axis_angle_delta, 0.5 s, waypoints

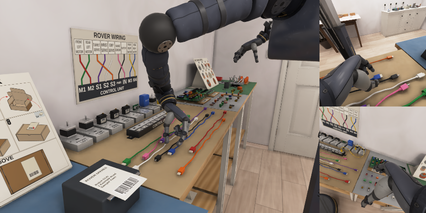R 466 -275 288, -13 31 -94, 92 39 0, 96, tips 15 -12 123, 21 106 124, 4 106 125, -13 107 122, -28 104 102. L 230 412 39, -25 45 -85, 88 48 0, 15, tips 15 -26 125, 15 -68 125, 6 -44 74, -10 -40 66, -21 -39 60. Base. Camera -299 825 335, 80 -54 -25, -55 -83 2

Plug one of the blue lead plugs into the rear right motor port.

right position: 0.0 0.0 0.0
left position: -0.3 0.3 -2.5; rotation: 0.89 0.45 0.01 14.0; gripper: 1.5; thumb: 0.0 0.0 0.0; index: 0.0 0.0 0.0; middle: 0.0 0.1 -0.1; ring: 0.0 0.0 0.0; little: 0.0 0.0 0.0
base: 0.0 0.0 0.0
